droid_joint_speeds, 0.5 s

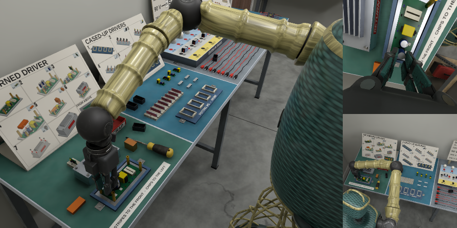R joints 98 -4 72 92 -82 -71 5, 589 304 65, -1 0 -100, -100 2 1, 19. Torso joints 635. Base. Camera 197 647 726, 37 -69 -62, -87 -49 3

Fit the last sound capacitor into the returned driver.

[-0.01, -0.02, -0.02, -0.02, -0.01, 0.02, 0.00, 0.88, 0.000, 0.000, 0.000, 0.000]
